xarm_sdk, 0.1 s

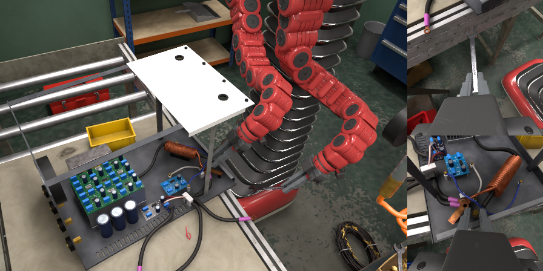R 436 278 59, 61 -19 -77, -30 -95 0, 18. L 264 456 24, 54 -24 -81, -42 -91 0, 9. Camera 856 864 916, -37 -59 -72, -87 48 6
right.set_servo_cartesian([435.7, 278.0, 58.6, -179.8, -39.8, -17.6])
right.set_gripper_position(191)
left.set_servo_cartesian([263.9, 455.7, 23.5, -179.7, -36.3, -24.7])
left.set_gripper_position(96)

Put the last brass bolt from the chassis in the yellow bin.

right.set_servo_cartesian([436.6, 276.3, 56.2, -179.6, -40.1, -19.3])
left.set_servo_cartesian([263.9, 455.6, 23.8, -179.7, -36.4, -24.8])
left.set_gripper_position(0)
